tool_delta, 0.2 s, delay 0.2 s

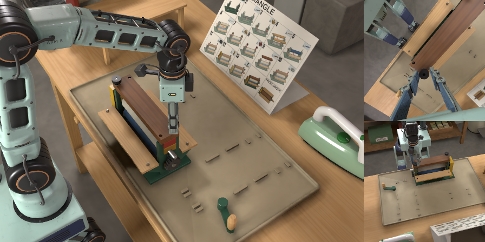R -20 885 780, 1 100 1, 1 -1 100, 35. Base. Camera 1112, 0 75 66, 100 0 0

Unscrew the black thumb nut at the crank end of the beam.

R500500500501500596500 B500500500
